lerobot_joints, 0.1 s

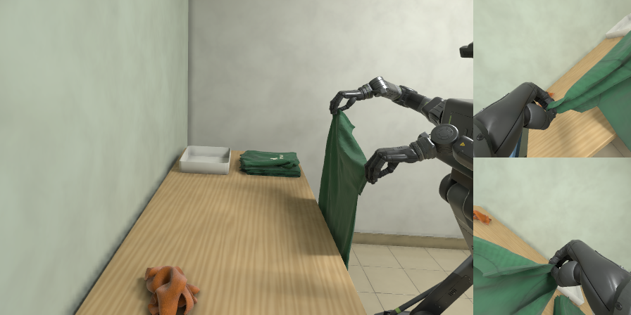R joints 135 83 -117 132 58 -51 53, 445 -287 431, 48 9 -87, 86 15 49, 0, tips 9 53 119, 20 54 125, 2 60 127, -12 51 122, -28 52 109. L joints 39 71 -32 136 43 -66 50, 438 254 319, 36 -6 -93, -92 16 -36, 0, tips 16 -51 120, 21 -60 126, 4 -57 124, -12 -52 122, -27 -54 109. Torso joints 379. Base. Camera 826 1294 678, 3 -96 -29, -100 -5 5
{"right_j1.pos": 135.2, "right_j2.pos": 83.4, "right_j3.pos": -116.8, "right_j4.pos": 132.4, "right_j5.pos": 57.8, "right_j6.pos": -51.1, "right_j7.pos": 53.3, "right_grip.pos": 0, "right_thumb_x.pos": 9.1, "right_thumb_y.pos": 52.9, "right_thumb_z.pos": 118.5, "right_index_x.pos": 19.8, "right_index_y.pos": 53.5, "right_index_z.pos": 124.6, "right_middle_x.pos": 2.0, "right_middle_y.pos": 60.2, "right_middle_z.pos": 127.3, "right_ring_x.pos": -12.4, "right_ring_y.pos": 50.9, "right_ring_z.pos": 122.1, "right_little_x.pos": -27.9, "right_little_y.pos": 52.4, "right_little_z.pos": 109.4, "left_j1.pos": 39.0, "left_j2.pos": 70.6, "left_j3.pos": -32.0, "left_j4.pos": 135.9, "left_j5.pos": 42.6, "left_j6.pos": -66.0, "left_j7.pos": 50.1, "left_grip.pos": 0, "left_thumb_x.pos": 15.7, "left_thumb_y.pos": -50.5, "left_thumb_z.pos": 119.8, "left_index_x.pos": 20.7, "left_index_y.pos": -59.8, "left_index_z.pos": 126.3, "left_middle_x.pos": 4.1, "left_middle_y.pos": -56.7, "left_middle_z.pos": 123.7, "left_ring_x.pos": -12.4, "left_ring_y.pos": -51.8, "left_ring_z.pos": 121.8, "left_little_x.pos": -27.3, "left_little_y.pos": -53.7, "left_little_z.pos": 109.3, "t1.pos": 378.8, "forward.pos": 0.0, "left.pos": 0.0, "turn_left.pos": 0.0}

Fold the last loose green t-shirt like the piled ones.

{"right_j1.pos": 129.2, "right_j2.pos": 82.6, "right_j3.pos": -118.8, "right_j4.pos": 133.0, "right_j5.pos": 51.4, "right_j6.pos": -50.5, "right_j7.pos": 58.3, "right_grip.pos": 0, "right_thumb_x.pos": 19.1, "right_thumb_y.pos": 74.7, "right_thumb_z.pos": 105.5, "right_index_x.pos": 19.6, "right_index_y.pos": 35.7, "right_index_z.pos": 115.9, "right_middle_x.pos": 4.8, "right_middle_y.pos": 45.2, "right_middle_z.pos": 120.1, "right_ring_x.pos": -12.2, "right_ring_y.pos": 50.4, "right_ring_z.pos": 121.7, "right_little_x.pos": -27.8, "right_little_y.pos": 52.3, "right_little_z.pos": 109.4, "left_j1.pos": 33.5, "left_j2.pos": 68.7, "left_j3.pos": -34.7, "left_j4.pos": 134.4, "left_j5.pos": 35.5, "left_j6.pos": -64.4, "left_j7.pos": 52.4, "left_grip.pos": 0, "left_thumb_x.pos": 19.9, "left_thumb_y.pos": -74.7, "left_thumb_z.pos": 105.0, "left_index_x.pos": 19.7, "left_index_y.pos": -35.3, "left_index_z.pos": 115.1, "left_middle_x.pos": 4.6, "left_middle_y.pos": -49.0, "left_middle_z.pos": 120.9, "left_ring_x.pos": -12.4, "left_ring_y.pos": -51.8, "left_ring_z.pos": 121.8, "left_little_x.pos": -27.2, "left_little_y.pos": -53.7, "left_little_z.pos": 109.3, "t1.pos": 378.8, "forward.pos": 0.0, "left.pos": 0.0, "turn_left.pos": 0.0}
